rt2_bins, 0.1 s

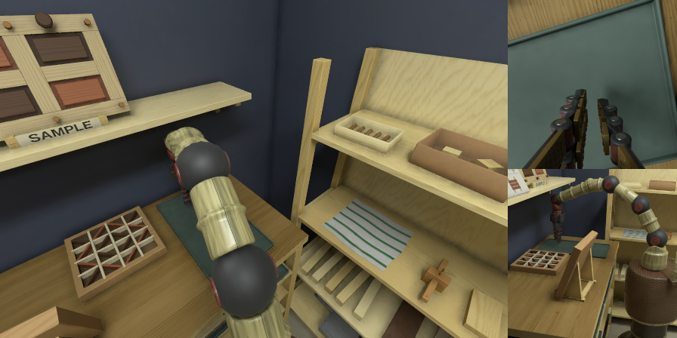R 620 -406 80, -1 1 -100, 83 -56 -1, 13. Base. Camera 20 109 774, 38 -71 -59, -88 -48 0

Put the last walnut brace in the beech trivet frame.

0 125 109 127 129 128 139 229 128 128 128
